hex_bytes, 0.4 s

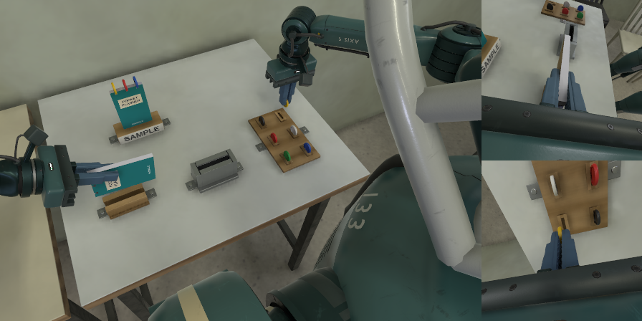R 126 615 647, -2 100 -1, -90 -2 -44, 4. L -249 561 377, 78 48 40, 46 0 -89, 10. Base. Camera 1492, 1 81 59, 100 -2 0

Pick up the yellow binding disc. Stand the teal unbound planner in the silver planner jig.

8CE720655800800800FFFA3782C98C7FE451807FED800800800
